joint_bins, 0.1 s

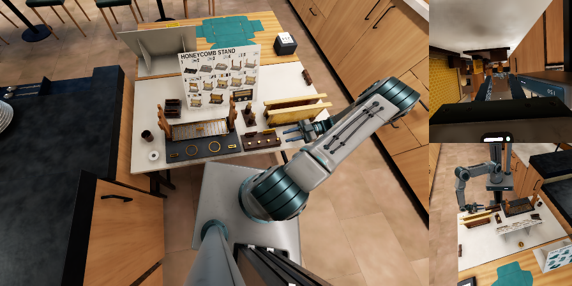R joints 44 71 3 88 27 89 12, 393 -156 868, -28 91 -31, -96 -29 0, 34. Torso joints 610. Base. Head 8 66. Camera -18 158 1598, 40 6 -91, 14 -99 0

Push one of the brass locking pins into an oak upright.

127 128 129 132 129 124 127 80 128 128 128 128 128 128
